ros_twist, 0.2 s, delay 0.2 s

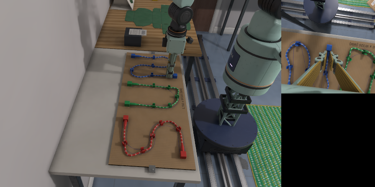R 529 174 28, 0 0 -100, 1 100 0, 11. Camera 677 1102 757, 0 -72 -70, -100 -4 4

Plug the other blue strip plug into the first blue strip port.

twist: {linear: {x: -0.013, y: 0.002, z: 0.001}, angular: {x: 0.00, y: 0.00, z: 0.00}}
gripper: {position: 0.000}
